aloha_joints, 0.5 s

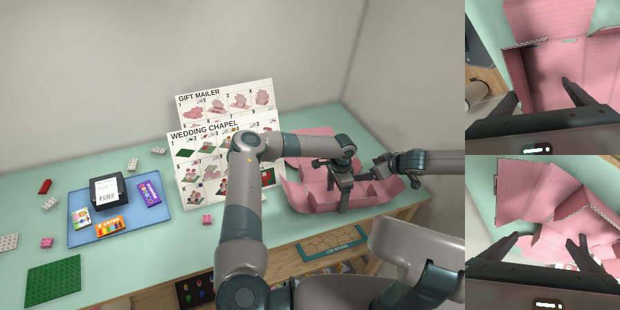R joints 112 36 -134 104 60 -25 50, 739 -157 76, 55 35 -76, -63 77 -11, 128. L joints 93 10 -104 82 99 -70 -3, 629 -56 19, -2 -13 -99, 96 28 -6, 104. Torso joints 601. Base. Camera -167 222 987, 71 10 -70, 13 -99 -1
[1.622, 0.167, -1.817, 1.431, 1.721, -1.227, -0.050, 0.81, 1.956, 0.620, -2.337, 1.814, 1.049, -0.439, 0.873, 1.00, 0.601, 0.000, 0.000, 0.000]

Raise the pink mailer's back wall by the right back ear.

[1.599, 0.166, -1.812, 1.401, 1.746, -1.231, -0.086, 0.81, 1.986, 0.573, -2.294, 1.631, 1.848, -0.582, -0.130, 1.00, 0.600, 0.000, 0.000, 0.000]
